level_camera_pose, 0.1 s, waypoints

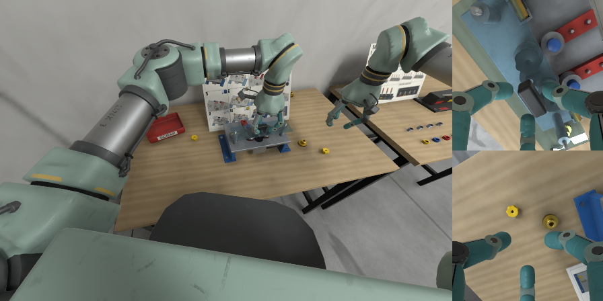R 399 367 406, 0 100 0, -72 0 69, 43, tips 0 -29 147, 26 15 146, -25 14 146. L 133 393 403, 0 100 0, -21 0 98, 38, tips 0 27 146, 23 -13 146, -24 -14 146. Base. Camera 540, 0 80 60, 100 0 0
R600592351500600500428500569043t500500500i500500500m500500500 L533598351500600500479500598038t500500500i500500500m500500500 B500500500

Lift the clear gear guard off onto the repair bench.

R600592351499600500427500568042i499499500 L533598351500600500479500598016t500488500i490505500m510505500 B500501500
